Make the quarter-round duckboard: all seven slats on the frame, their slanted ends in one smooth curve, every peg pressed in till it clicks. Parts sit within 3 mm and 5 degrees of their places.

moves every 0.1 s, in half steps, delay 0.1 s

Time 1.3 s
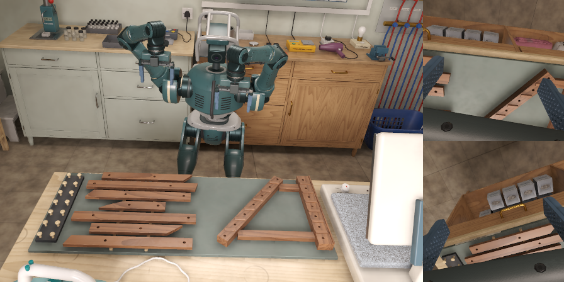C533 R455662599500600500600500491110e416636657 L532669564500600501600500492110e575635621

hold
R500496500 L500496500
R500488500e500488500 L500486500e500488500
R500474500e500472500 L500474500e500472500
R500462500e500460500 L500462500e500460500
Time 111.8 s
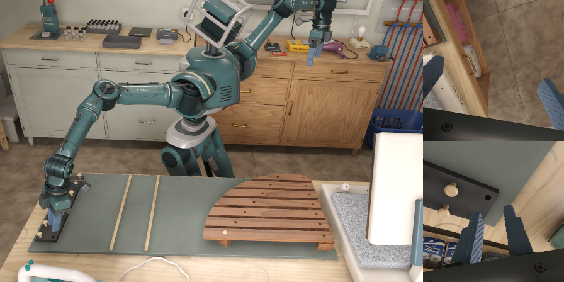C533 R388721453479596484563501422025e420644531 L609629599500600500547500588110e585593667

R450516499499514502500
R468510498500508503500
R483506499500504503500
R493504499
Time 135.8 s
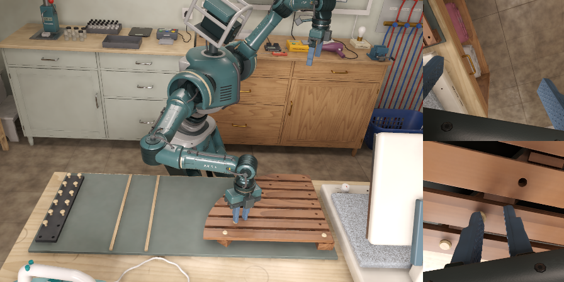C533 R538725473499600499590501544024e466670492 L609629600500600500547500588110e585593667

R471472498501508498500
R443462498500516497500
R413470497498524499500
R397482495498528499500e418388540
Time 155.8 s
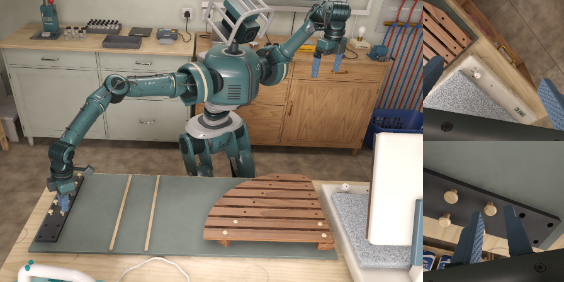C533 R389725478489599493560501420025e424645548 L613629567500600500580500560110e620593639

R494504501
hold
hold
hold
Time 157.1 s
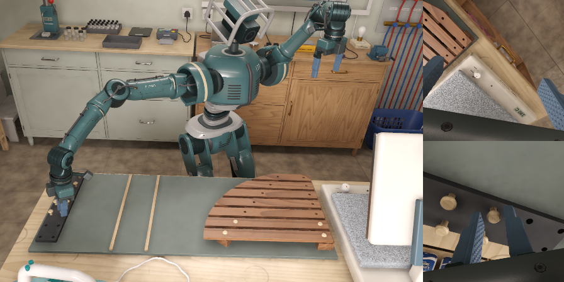C533 R388731478488599493559501419025e425649546 L613629567500600500580500560110e620593639

hold
hold
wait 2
R500488500
R500476500
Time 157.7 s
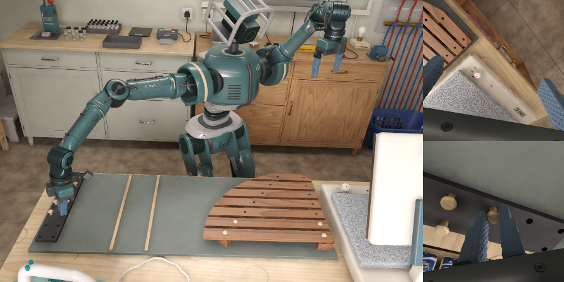C533 R388731478488599493559501419015e425649546 L613629567500600500580500560110e620593639

R500464500
R503460500
R517452501500494500500
R539446503500490500500
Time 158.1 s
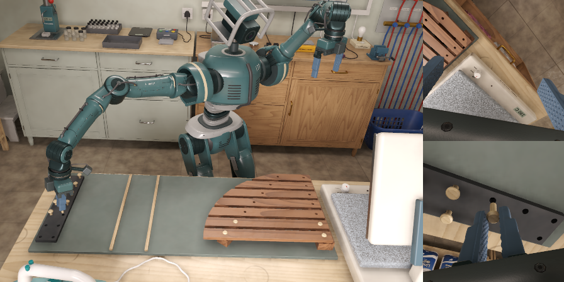C533 R388724478488599493559501419015e424646547 L613629567500600500580500560110e620593639

R569448503500482500500
R593460505501476498500
R606478505501472498500
R612492504501470498500
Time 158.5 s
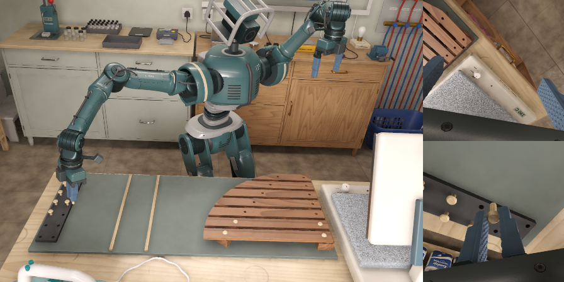C533 R401714479489599492569501427015e423636553 L613629568500600500580500560110e620593639

R613498502500470500500
R612500504498470499500
R613500505500470497500e507488495
R612500504501472498500
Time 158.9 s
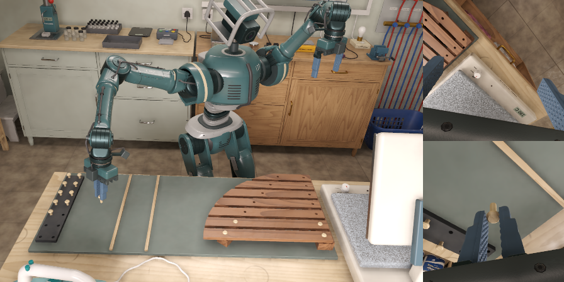C533 R425713479491599489583501444015e424631556 L613629567500600500580500560110e620593639

R612502504501472498500
R612502504501470498500
R612500504500470500500
R612500504500470500500
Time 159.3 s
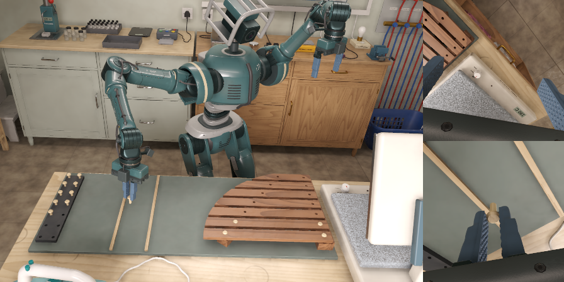C533 R449713480494599489593501463015e425632552 L613629567500600500580500560110e620593639

R613500505500470500500
R613502505501470498500
R612502504501470498500
R607502503498472499500
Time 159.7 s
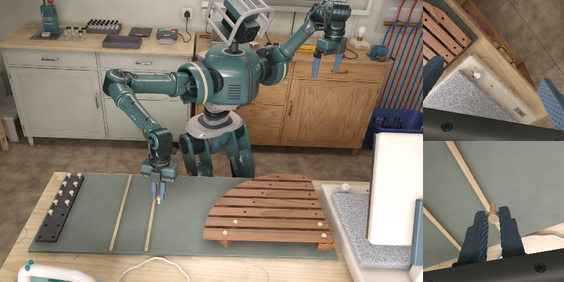C533 R473713481497599488599501484015e427642544 L613629567500600500580500560110e620593639

R606502505498472499500e544654448
R609500504500472500500e568646446
R614500504500470500500
R616502505500470500500
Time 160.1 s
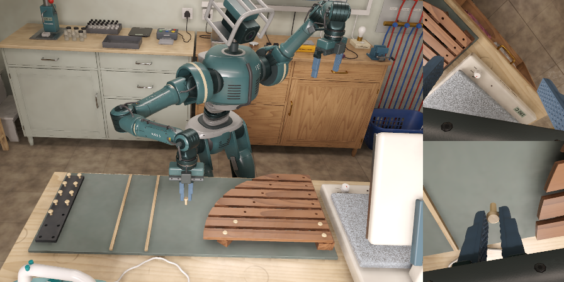C533 R495713482500599487600500505015e436671533 L613629567500600500580500560110e620593639

R613506505500470500500e589548455
R612510507500470500500e582524460
R610514506500472500500
R606518505498472499500
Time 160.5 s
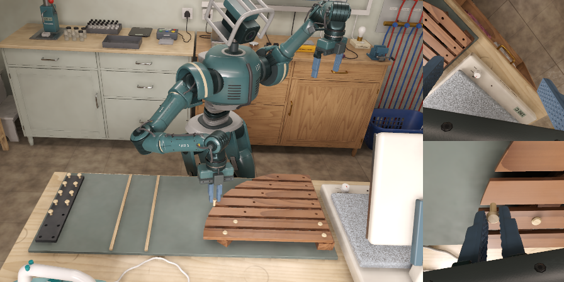C533 R520714483503599488596501527015e455683523 L613629567500600500580500560110e620593639

R590520505498476499500
R572516503500480500500
R550512501501486498500
R532508502501492498500
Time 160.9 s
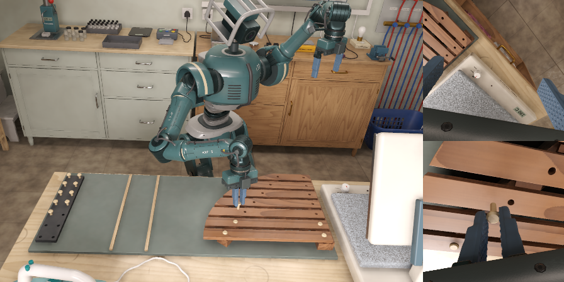C533 R539718484505599489590501544015e471687519 L613629567500600500580500560110e620593639

R516504502498496499500
R507502501
R503502500
hold
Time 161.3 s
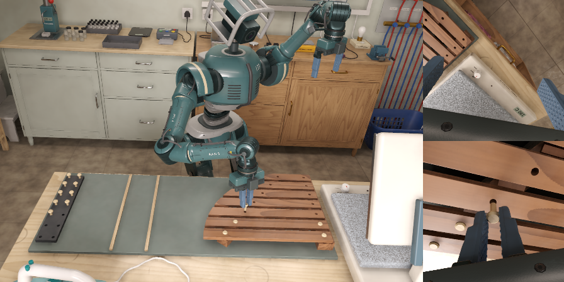C533 R544719484506599488588500547015e475688518 L613629567500600500580500560110e620593639

hold
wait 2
R498502499
R498504499
R498508499
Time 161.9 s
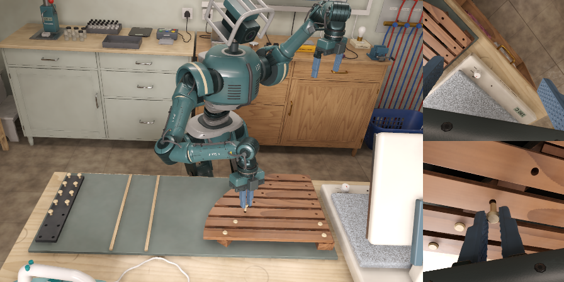C533 R544719484506599488588500547015e475688518 L613629567500600500580500560110e620593639

R500510500
R500512500
R500510500
R500506500
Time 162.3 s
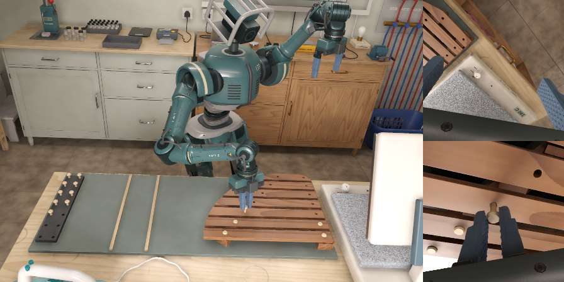C533 R544721484506599488588500547015e474689519 L613629567500600500580500560110e620593639

hold
hold
R500506500
R500510500
R500512500
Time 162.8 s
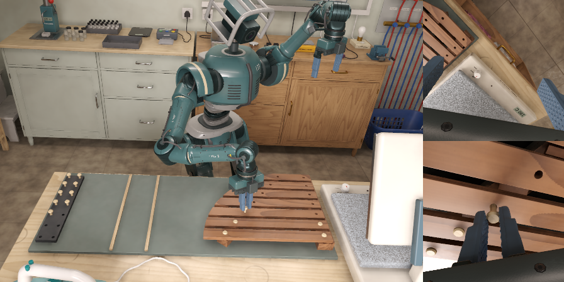C533 R544722484506599488588500547015e474689519 L613629567500600500580500560110e620593639

R500514500502500501510
hold
hold
hold
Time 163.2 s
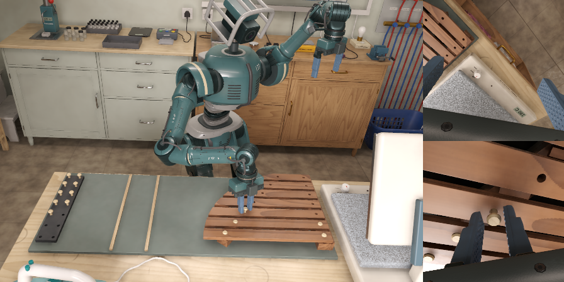C533 R544725484506599489588500547025e474690519 L613629567500600500580500560110e620593639

R502496501
R500486500
R503474500
R517478501
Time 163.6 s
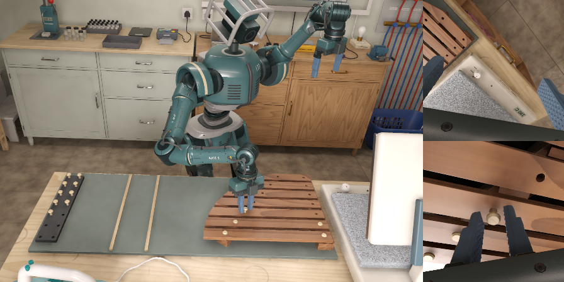C533 R544723484506599489588500547025e475690519 L613629567500600500580500560110e620593639

R532492502
R524506501
R510512500
R501520498
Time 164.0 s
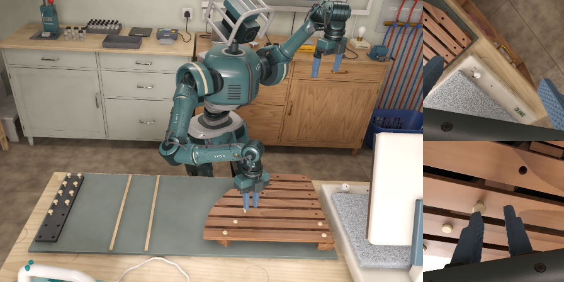C533 R548721484506599489588500547025e479689518 L613629567500600500580500560110e620593639

R500530500
R500538500
R497542500
R498534499
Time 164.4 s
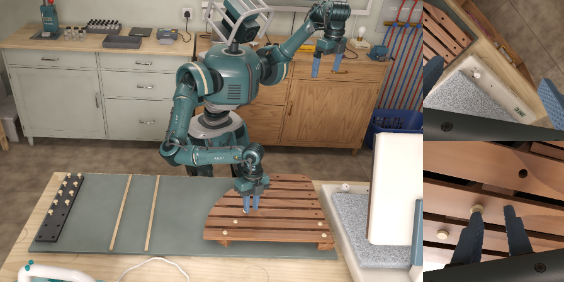C533 R548725484506599489588500547025e479691519 L613629568500600500580500560110e620593639

hold
hold
R498510499
R494488498
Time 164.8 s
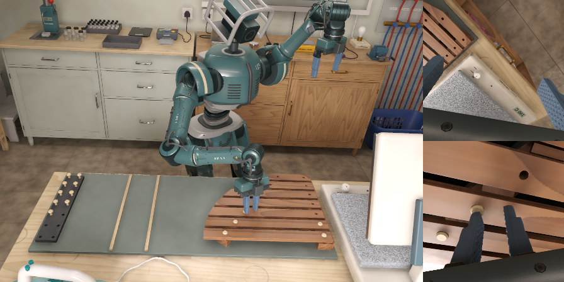C533 R548725484505599488588501547025e479691519 L613629568500600500580500560110e620593639

R471472498500506497500
R443462498498514496500
R414472499498522499500
R400484495498526499500e408476517
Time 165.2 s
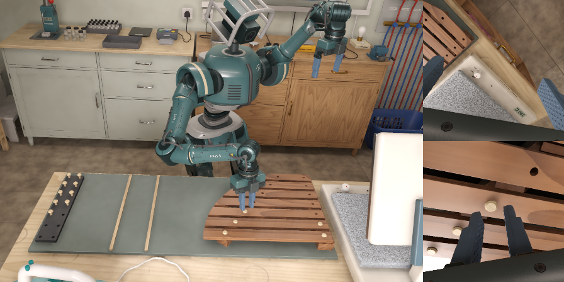C533 R542720484505599488590500543025e474689519 L613629568500600500580500560110e620593639

R391494493498528499500
R388496496498528499500
R388498496498528499500
R387500495497528500500
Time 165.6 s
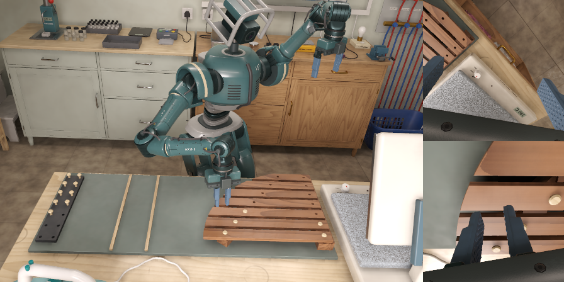C533 R520718483504599485597500524025e454684524 L613629567500600500580500560110e620594639

R388502493497528500500
R387502495497528500500
R388500496499528502500
R388498496499528502500
